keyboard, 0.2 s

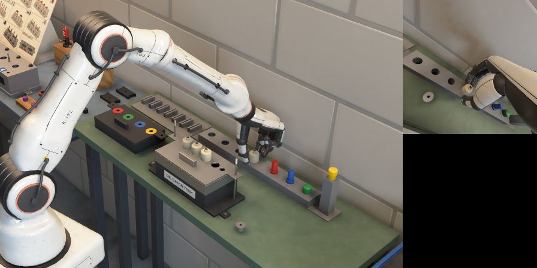R 176 1007 1457, 0 100 0, 74 0 67, 42, tips 21 35 177, 34 99 178, 9 98 178, -14 57 93, -30 55 84. Base. Camera 1059, 1 54 84, 100 -2 0

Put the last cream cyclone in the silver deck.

> x2 thumb 0 2 0 index 0 -2 0 middle 0 -1 1
